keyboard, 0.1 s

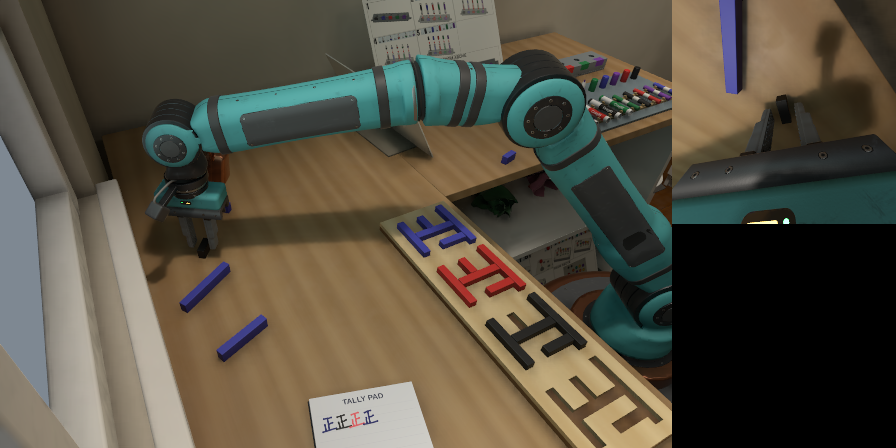R -248 614 661, 0 100 0, -99 0 14, 30. Base. Camera 644, 0 66 75, 100 1 0

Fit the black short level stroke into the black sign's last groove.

-
